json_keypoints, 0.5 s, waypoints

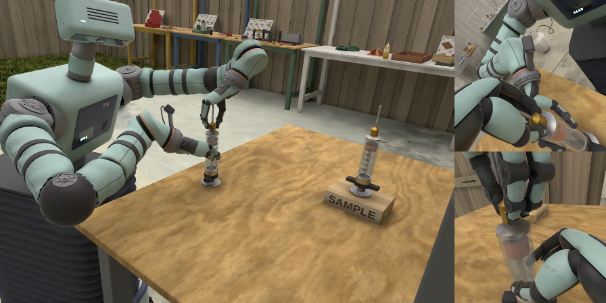R 508 -3 90, 20 76 -62, 97 -26 0, 17, tips 12 19 104, 12 59 105, 6 38 52. L 509 0 177, -4 -1 -100, 59 81 -3, 12, tips 13 -26 104, 20 -51 105, 5 -49 105. Base. Camera 769 -837 480, -23 89 -39, 96 27 5
{"right": {"points": [483.7, -94.1, 163.5, 490.2, 2.0, 89.6, 526.4, -7.6, 89.7], "thumb": [12.3, 18.6, 104.1], "index": [12.0, 59.2, 104.7], "middle": [5.5, 38.0, 52.2]}, "left": {"points": [513.5, 1.2, 296.9, 518.2, 12.6, 176.5, 499.3, -13.0, 177.5], "thumb": [12.8, -25.8, 104.4], "index": [19.9, -51.1, 105.3], "middle": [5.3, -49.4, 105.0]}, "base": [0.0, 0.0, 0.000]}

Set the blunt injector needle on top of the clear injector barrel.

{"right": {"points": [484.5, -93.5, 162.6, 498.2, 0.6, 88.7, 519.6, -5.0, 88.7], "thumb": [14.2, 50.6, 91.2], "index": [18.0, 28.6, 91.8], "middle": [5.5, 38.1, 52.1]}, "left": {"points": [511.7, 3.2, 295.7, 507.1, 23.7, 175.4, 512.5, -21.5, 176.1], "thumb": [12.6, -19.9, 104.5], "index": [20.4, -57.9, 105.4], "middle": [5.3, -57.7, 105.1]}}
